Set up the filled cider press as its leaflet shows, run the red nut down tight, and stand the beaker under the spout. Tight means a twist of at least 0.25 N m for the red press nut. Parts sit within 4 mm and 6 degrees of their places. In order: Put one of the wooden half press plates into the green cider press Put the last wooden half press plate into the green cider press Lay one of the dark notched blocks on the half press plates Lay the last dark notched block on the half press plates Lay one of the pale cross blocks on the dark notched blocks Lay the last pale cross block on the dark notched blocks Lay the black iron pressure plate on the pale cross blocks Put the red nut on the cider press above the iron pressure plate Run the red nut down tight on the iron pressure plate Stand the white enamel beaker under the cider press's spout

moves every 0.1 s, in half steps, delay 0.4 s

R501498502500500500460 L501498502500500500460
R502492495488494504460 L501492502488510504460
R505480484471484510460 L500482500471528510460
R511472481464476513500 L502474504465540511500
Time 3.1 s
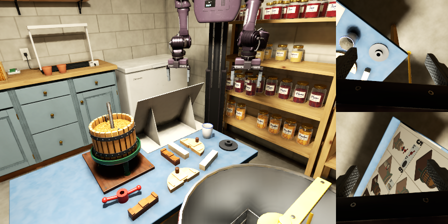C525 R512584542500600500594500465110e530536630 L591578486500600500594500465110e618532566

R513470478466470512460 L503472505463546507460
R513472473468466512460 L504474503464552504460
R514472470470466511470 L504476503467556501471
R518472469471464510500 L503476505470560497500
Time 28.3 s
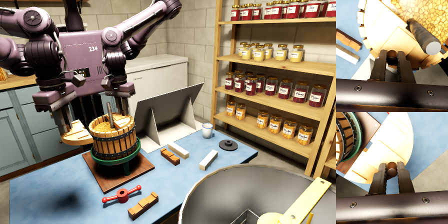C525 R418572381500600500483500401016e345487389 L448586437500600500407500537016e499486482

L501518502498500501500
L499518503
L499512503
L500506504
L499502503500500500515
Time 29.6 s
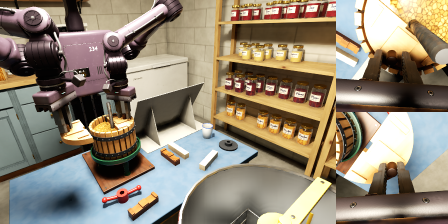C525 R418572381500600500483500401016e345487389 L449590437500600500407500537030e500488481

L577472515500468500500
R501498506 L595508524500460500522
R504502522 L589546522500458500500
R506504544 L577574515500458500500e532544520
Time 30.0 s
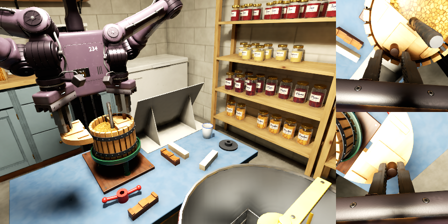C525 R418572381500600500483500401016e345487389 L453580437500600500405500531030e502484490

R508508565 L565588505499456498500
R510510582 L559592497499456498500
R512512592 L555594488499458498500
R514512596 L553596485499458498500e521570476
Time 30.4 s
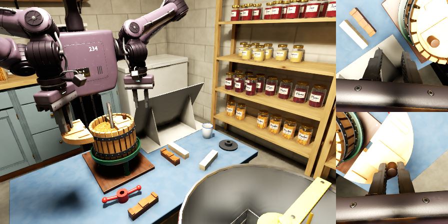C525 R418572383500600500483500401016e345487388 L470583440499600500400499505030e509489500

R512512590 L550598479499458498500e521580476
R511510580500500500500 L548596476500458500500e517584476
R508508561 L544590471499464498500e508570471
R504504540 L538580474497474499500e497550468
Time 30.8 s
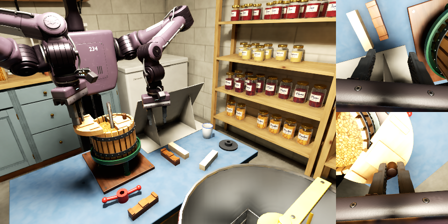C525 R421575402500600500483500401016e351486388 L485606439500600500405500468052e516505498

R499502521 L525560479497486499500
L514538484
L506516490
hold
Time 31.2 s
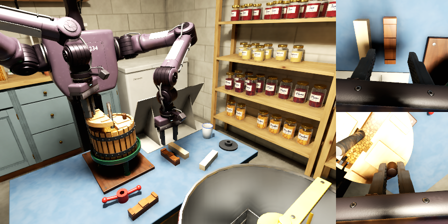C525 R424577418500600499483499401016e359485389 L496628434500600501418500442052e518520492

hold
hold
hold
hold
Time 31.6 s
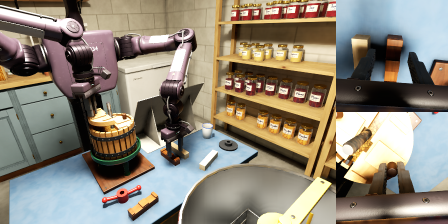C525 R424578419500600500483500401016e359485389 L500635431500600500421500439052e518523490

L497498499
R497498499 L495498498
hold
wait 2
R504506509494500505500 L496518502
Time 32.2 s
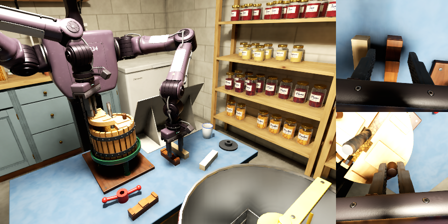C525 R424578419500600500483500401016e359485389 L500635431500600500421500439052e517523490

R510516515490498512500 L496536502
R511518513494498510500e542496508 L499540503e496532487
R505516506496500504500e531498509 L500534500e499536494
R499514503 L496518500e499524498
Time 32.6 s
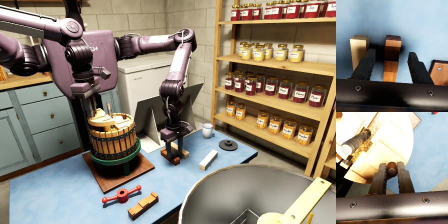C525 R424578419498600498483498402016e362484390 L499637431500600500421500439052e517524489

R496512502 Le500510496
R496510502
R499508503502500499500
R498510501505500493500
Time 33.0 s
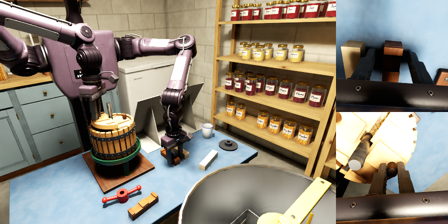C525 R426582421493600494484493402016e369484392 L499644431500600500421500439052e517529488

R495514498511500486500
R495508498508500489500
hold
hold
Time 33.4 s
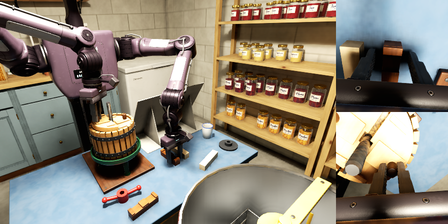C525 R426585421495600496484495401016e369486390 L499644431500600500421500439052e517530488

hold
hold
R498510501
R498518501
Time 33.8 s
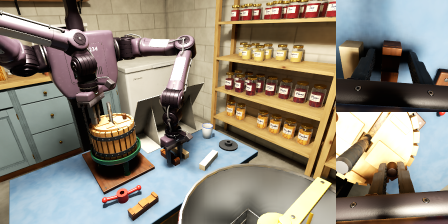C525 R425586421500600499483499401016e365488388 L499644431500600500421500439052e517530488

R498516501499498498500
R498510501
R496506502
R497504504500500500515 L498498501500500500460
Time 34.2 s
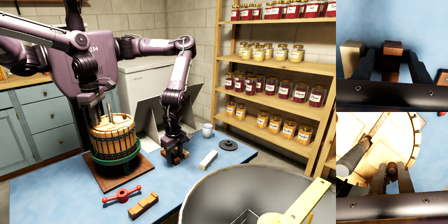C525 R426589421500600499483499401016e366489388 L499644431500600500421500439052e517530488

R498502501500500500514 L498498501500500500460
R498502501 L499500503500500500460
R498500501500500500500
L498498501500500500463
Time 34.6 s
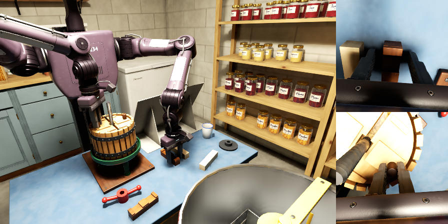C525 R425590421500600499484499401016e367490387 L499644431500600500421500439052e517530488

hold
R498496501
R498474501
R496450497500504500500
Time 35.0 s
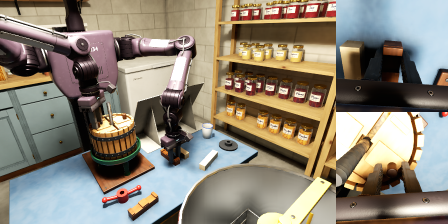C525 R426591421500600499484499401030e367490387 L499644431500600500421500439028e517530488

R495438471500524500500
R492440439500546500500e451484504 L498494501
R500460411500562500500e462496499 L498474501
R511486396500572500500e484512490 L499446498502494499500
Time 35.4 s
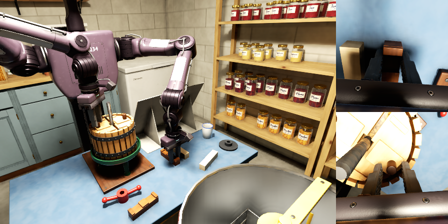C525 R426587421500600499484499401030e366489387 L499644431500600500421500439027e517530488

R524516396500578500500e512524483 L497418495504476498500
R537540403500578500522e538534481 L494400492504456496500
R546560417500578500500e553544480 L490390489506444495500
R550574430498578501500 L487384488509438496500e483438479
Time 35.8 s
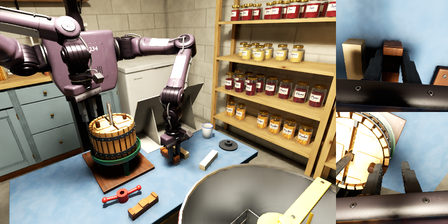C525 R426576405500600499448500415030e356486388 L499640431500600500421500439027e517529489

R552582438498578501500 L482382487510436497500e472416471
R554586446497576499500 L478384487510434497500e462410470
R554592455497576499500 L468388489510434497500e453406472
R555594463497578499500 L454392489511434499500e442406473
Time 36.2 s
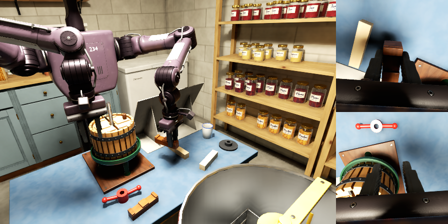C525 R435586385499600501408500460041e362493384 L498618429502600504447504415027e518520490

R557596467497578499500 L431406492512434501500e443422475
R558596473499576498500 L411426495510434502500e452448475
R555592479498568496500 L393456500510436502500e466470477
R549586487496556497500 L384480504509438504500e478490473
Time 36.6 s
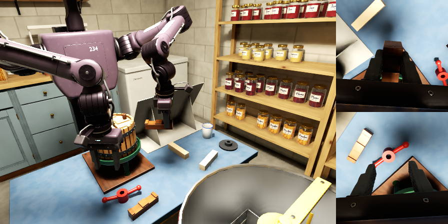C525 R448608372499600501404499526052e380511382 L490590425500599512501512401027e507495485

R538566495497532499500 L387492507506456504500e487506473
R526544503 L396496507504476503500e489512470
R513522504 L419496507501490502500e489510474
R502506504499500498500 L445496505e490504480
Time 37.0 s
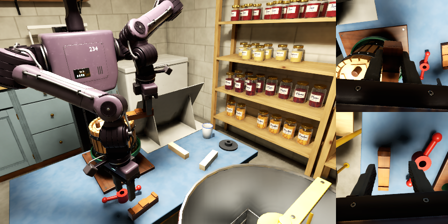C525 R460629366499600500430499571052e395529386 L468579425491598517548519414027e499487481

L472498503e495504489
L491500500e497502495
hold
hold
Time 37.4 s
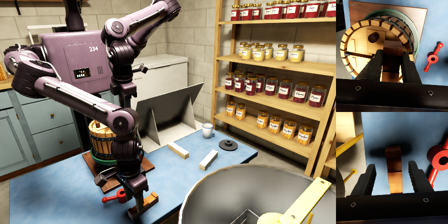C525 R464635366499600500433499574052e400534390 L451578426489598517557521420027e497488476

L499498503
hold
L499498503
R497498504 L500498504
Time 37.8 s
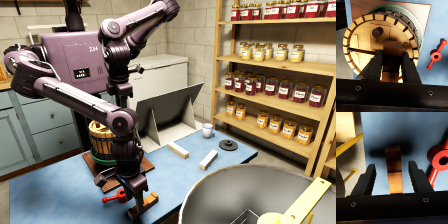C525 R464635366500600500433500574052e400534390 L450579426488598517557521420027e496488475

hold
hold
R496498502
hold
R496508504 L496508502
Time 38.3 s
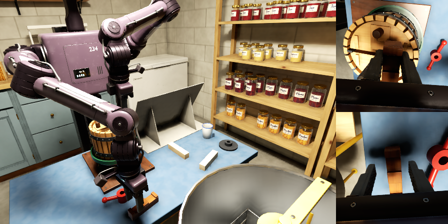C525 R464635366500600500433500574052e400534390 L450578426488598517557521420027e497488476

R494528505 L496522502498502501500
R494540505 L498530501
R497538504 L498532501501502502500
R499526503 L498528501
L499522503
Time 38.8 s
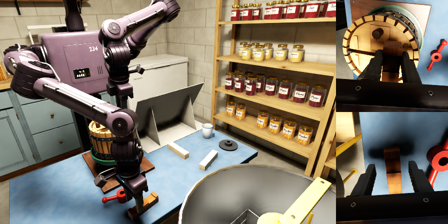C525 R463638366500600500433500574052e400536390 L449581426488598517556521420027e497489475

L497516504497500499500
L497510504
R496498502 L498504501494500496500
L500500500487500491500
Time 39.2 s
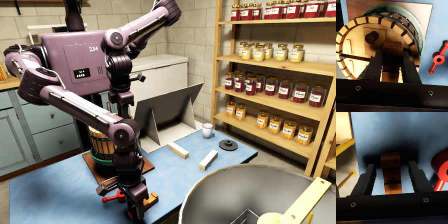C525 R463644366500600500433499574052e401540392 L450587426488598518555522419027e498492473

L498500501483500488500
L497500504483500488500
L497502504486500489500e496488504
L496502502489500492500
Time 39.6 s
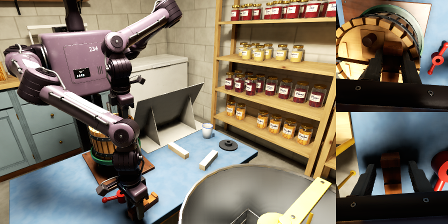C525 R463644366500600500433500574052e401540392 L450589426491599512556515418027e499493473

L496502502494500496500
L498502501497500499500
L498500501
hold
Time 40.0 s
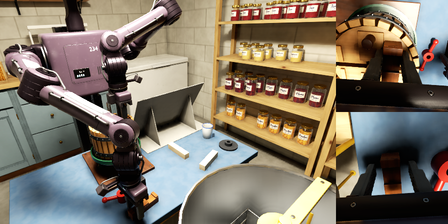C525 R463644366500600500433500574052e401540392 L449589426499600502556502417027e498491475

hold
R496498502500500500460 L499500503500500500515
R497498504500500500460 L499500503500500500509
R499498503500500500460
L498500501
R496498502 L498500501
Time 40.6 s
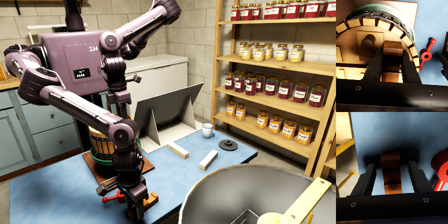C525 R463644366500600500433500574052e401540392 L449590426500600500557500418027e498491475

R496498502500500500461
hold
hold
R496484502 L499486503
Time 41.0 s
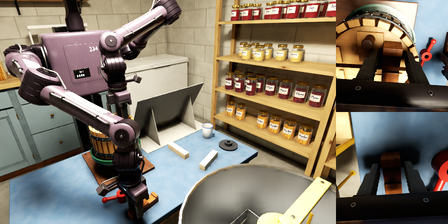C525 R463644366500600500433500574032e402540392 L449590426500600500557500418040e498491475

R496460502 L499462503
R496430509500486500500 L510448511
R491406522501464502500 L529450530
R491416522501464502500e488432490 L533466535
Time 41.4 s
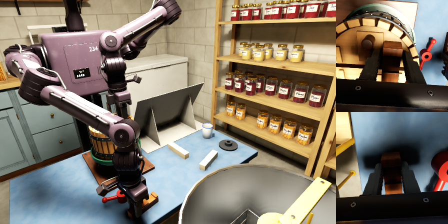C525 R463643366500600500433499574027e401539392 L449589426500600500557500418036e498490475

R496460513503482501500e504452504 L516484519
Re516468514
Re521468519
R497498499e518468518
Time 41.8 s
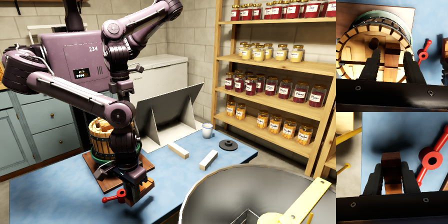C525 R462626369499600500420499560027e397526387 L454579431500600500557500418036e501487485

Re514474515
R497492504500498500500e515476517 L501500506500502500516
R494456514500478500500e510452520 L530514521500520500500
R489412528501452502500 L568532538500542500500e533514553
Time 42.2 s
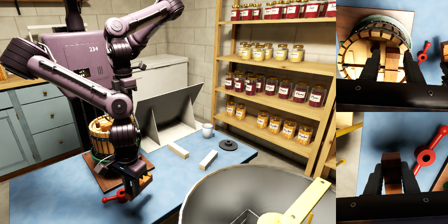C525 R462626369498600501419498558027e399520390 L455579431500600500556500417036e502487485

R487388538502438504500 L582552544500558500500e540522558
R487388545503436505500 L578568539498564501500e535532543
R487390545501436506500 L572580533499564498500e533540530
R484390544500436504500 L567582527499564498500e537560524
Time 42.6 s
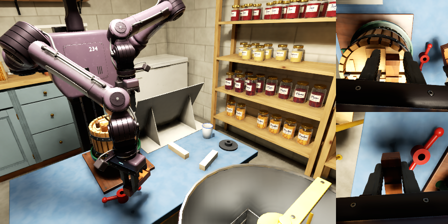C525 R461616372498600501409498542027e399505395 L462582435500600501542501409045e505488491

R484392548500436504500 L563586524499566498500e539576525
R484392553500434504500 L562588525499566498500e537584529
R484396557500434504500 L560590526499566498500e530584530
R485398563500436504500 L559590524499566498500e524584530
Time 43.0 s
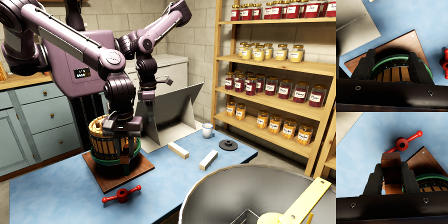C525 R458591382494600499400494494027e395484404 L479600443499600500494500400052e514498500

R482404572498436505500 L555586522499560498500e517582534
R482410576498434505500 L549580518499554498500e510568524
R479420584497434504500 L537562515499542498500e505548520
R479432593497436504500 L525542510499526498500e502530508
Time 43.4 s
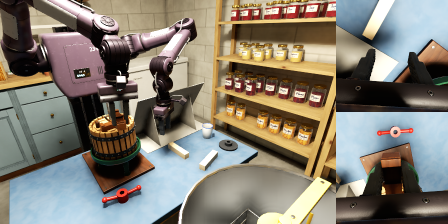C525 R456571392493600495412491452027e389472415 L492618448499600500451500413052e519512505

R475452602497436504500 L512522505499514498500e500514500
R476472608496436502500e455484536 L502504499
R474506609498436501500e470492506
R473536603498434501500e486496494
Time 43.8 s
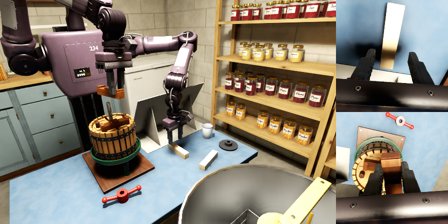C525 R451551413494599488452486414027e376458436 L503635452500600501422501437052e522528512

R474564582496436500500e502500495
R474584564497436499500e515504499
R472594538497438499500e522506500
R474586511499448498500e522504509
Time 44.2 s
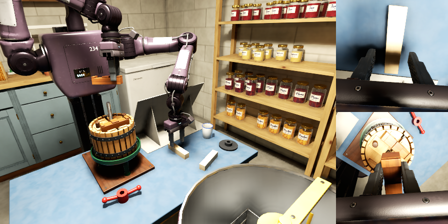C525 R446552436500599483500483401027e368455441 L503636452500600500421500439052e522528512

R484550499499470498500
R492514497
hold
hold
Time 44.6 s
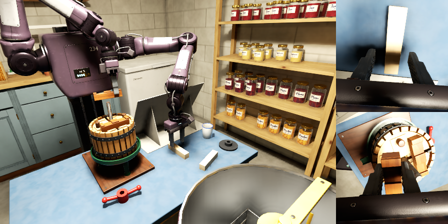C525 R440571445508598482543480412027e372456442 L503636452500600500421500439052e522528512

hold
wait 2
R497498499 L497498499
hold
L497498499
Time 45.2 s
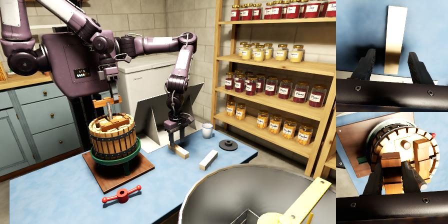C525 R440573444510598482547480414027e372456442 L503636452500600500421500439052e522528512

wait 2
R495510494500492500500e509504482
R490522489500484500500e514508466
R489524487499484498500e514508466
R492518488499486498500e511506477
R493510495e507504487
hold
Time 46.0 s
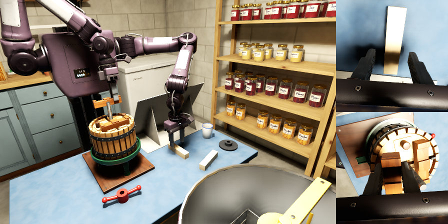C525 R440574444510598482549480415027e373457441 L503636452500600500421500439052e522528511

hold
hold
R499514498500502500500e519510484 L489516510
R499528498500504500500e536520469 L483534515500502500500
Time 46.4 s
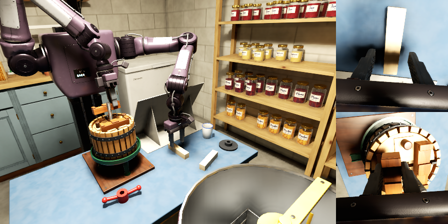C525 R438579442512598483557479420027e375458435 L503636451500600500421500439052e522528511

R500532500e540522464 L487540511
R498528501e537522466 L494536505
R496526502e530522471 L496522504
R496520502e523518479
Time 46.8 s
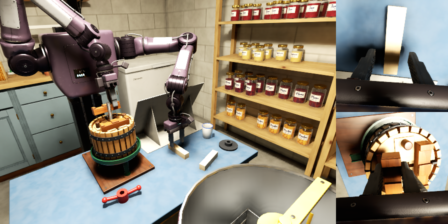C525 R438581441512598483556480420027e378460432 L502638453500600500421501439052e522529511

R496512502e515516481
R496506500503500501500e510514479
R497502499510500506500e503512474
R497500499514500511500
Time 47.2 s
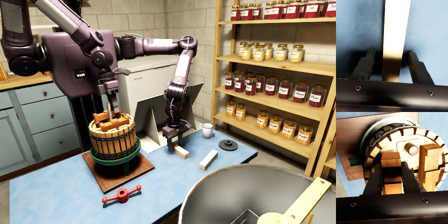C525 R439587441512598483555480419027e384463427 L501645454500600500420500439052e522532510

R498502501517500512500
R497502499517500512500
R499502498513500509500
R498502501509500504500
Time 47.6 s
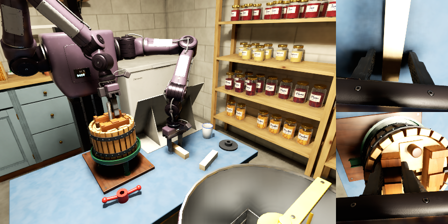C525 R438589441510599486556483419027e386466422 L501645454500600500420500439052e522531510

R498500501
hold
R496500502500500500500
hold
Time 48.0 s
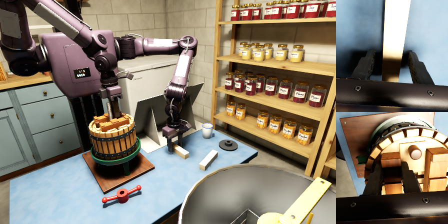C525 R439590441501600499557498418027e385469416 L501645454500600500420500439052e522532510

R497500499500500500515 L498498501500500500460
R497500499500500500509 L497498499500500500460
L497498499500500500460
hold
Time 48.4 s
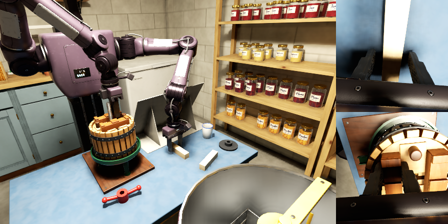C525 R439590441500600500557500418027e385469416 L501645454500600500420500439052e522532510

L498498501
L498498501500500500460
L498498501500500500470
hold
R496494502
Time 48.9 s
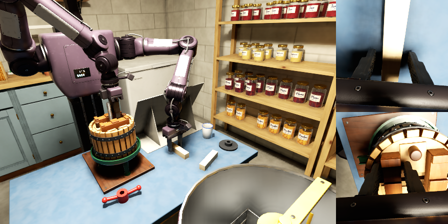C525 R439590441500600500557500418036e385470416 L501645454500600500420500439037e522532510

R496474502
R501450497
R522436482500502500500
R545432464500504500500
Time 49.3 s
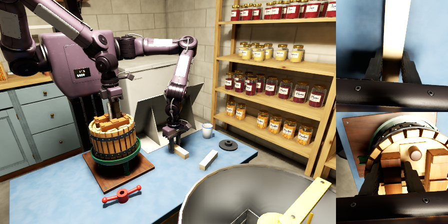C525 R439589441500600500557500418036e385469416 L501645454500600500420500439027e522532510

R557442440500504500500
R560458419500506500500e513500509
R547482401500506500500e519508502
R529502392500506500528 L498494501
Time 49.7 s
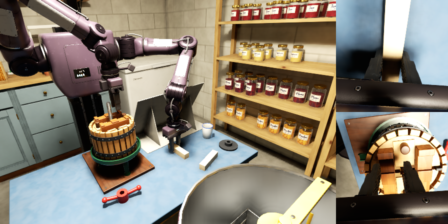C525 R444577437500600500556500417036e379466417 L501645454500600500420500439027e522532510

R508522391500506500500e516530461 L498472501
R494538394499506498500e510542439 L495446498
R480552398499506498500e502556423 L487420491
R472560404499506498500e494570416 L479402484500500500500
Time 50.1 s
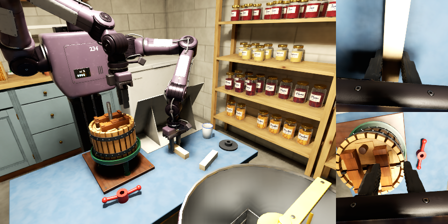C525 R455572416500600501552501414036e382468417 L501645454500600500420500439027e522532510

R468566409497506499500e488578417 L471392479
R465570412497506499500e486586422 L466390477
R462574419500506500500e478590428 L462390474e491442473
R459576422500506500500e477592440 L460392473502500499500e484418463
